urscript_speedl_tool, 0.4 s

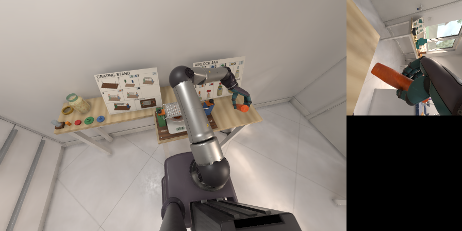R 417 594 440, 7 78 -62, 99 -14 -7, 29, tips 14 25 124, 20 69 125, 5 70 125, -13 72 122, -27 74 109. Base. Camera 778, 0 85 53, 100 0 0

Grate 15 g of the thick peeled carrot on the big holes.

speedl(in_tool([0.049, 0.037, 0.047, 0.26, 0.36, 0.59]), a=5)
rq_move(216)
set_thumb([0.000, 0.000, 0.000])
set_index([0.000, 0.000, 0.000])
set_middle([0.000, 0.000, 0.000])
set_ring([0.000, 0.000, 0.000])
set_little([0.000, 0.000, 0.000])
set_base([0.000, 0.000, 0.000])
